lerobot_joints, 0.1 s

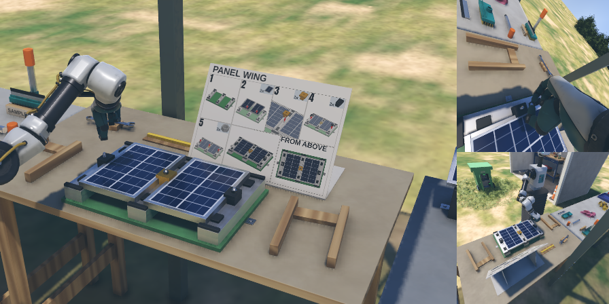R joints 44 37 79 61 -97 -43, 555 -403 132, 1 0 -100, 70 71 0, 2, tips 18 34 106, 19 57 108, 6 44 66, -10 42 58, -21 41 53. Torso joints 340. Base. Camera -515 -1292 811, 80 39 -47, 44 -90 2
{"j1.pos": 43.8, "j2.pos": 37.0, "j3.pos": 78.8, "j4.pos": 61.2, "j5.pos": -96.8, "j6.pos": -43.4, "grip.pos": 2, "thumb_x.pos": 17.9, "thumb_y.pos": 33.6, "thumb_z.pos": 106.4, "index_x.pos": 18.8, "index_y.pos": 57.4, "index_z.pos": 108.0, "middle_x.pos": 6.1, "middle_y.pos": 44.2, "middle_z.pos": 66.3, "ring_x.pos": -10.3, "ring_y.pos": 41.6, "ring_z.pos": 58.4, "little_x.pos": -21.5, "little_y.pos": 41.0, "little_z.pos": 53.0, "t1.pos": 340.3, "forward.pos": 0.0, "left.pos": 0.0, "turn_left.pos": 0.0}

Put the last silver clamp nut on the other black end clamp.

{"j1.pos": 43.8, "j2.pos": 36.9, "j3.pos": 78.8, "j4.pos": 61.2, "j5.pos": -96.9, "j6.pos": -43.3, "grip.pos": 0, "thumb_x.pos": 17.8, "thumb_y.pos": 35.6, "thumb_z.pos": 104.5, "index_x.pos": 19.3, "index_y.pos": 53.8, "index_z.pos": 106.3, "middle_x.pos": 6.1, "middle_y.pos": 44.2, "middle_z.pos": 66.4, "ring_x.pos": -10.5, "ring_y.pos": 42.1, "ring_z.pos": 57.8, "little_x.pos": -21.0, "little_y.pos": 41.0, "little_z.pos": 52.6, "t1.pos": 340.3, "forward.pos": 0.3, "left.pos": -0.1, "turn_left.pos": 0.0}
